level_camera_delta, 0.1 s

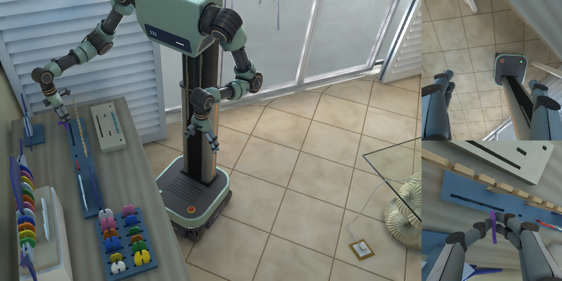R -662 1235 1321, 19 98 -12, 68 -21 -70, 1, tips 0 -7 144, 12 11 147, -12 11 146. L -9 1156 1114, 0 100 0, -84 0 55, 126, tips 0 75 145, 12 -74 147, -12 -74 147. Base. Camera 1375, 2 72 70, 100 -3 0

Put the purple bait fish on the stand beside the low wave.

R486502531501534499499t500508496i500489495m500489495 L500500500500500500500 B500500500
